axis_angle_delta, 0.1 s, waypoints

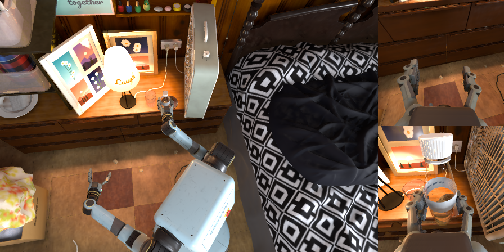R 558 -447 682, 63 -72 -29, -75 -66 0, 58. L 643 95 477, 49 -78 -40, -86 -50 -9, 92. Camera 124 183 1942, 16 -41 -90, -83 -55 10

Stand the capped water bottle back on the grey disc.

right position: -0.3 -5.0 -1.0; rotation: 0.00 0.00 -1.00 7.5; gripper: 5.6
left position: 0.0 0.0 -0.1; rotation: 0.66 0.75 0.07 0.5; gripper: 9.1
